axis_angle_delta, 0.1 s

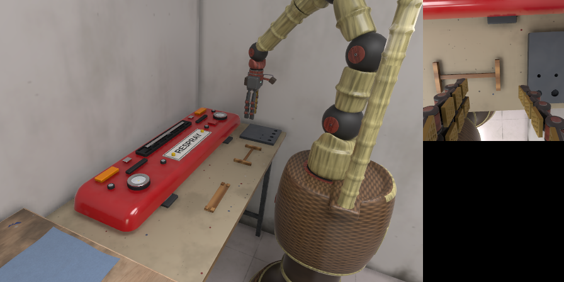R 417 -245 997, 0 0 -100, 0 -100 0, 68. Base. Camera 69 958 1471, 37 -81 -46, -90 -43 3

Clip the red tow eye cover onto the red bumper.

done
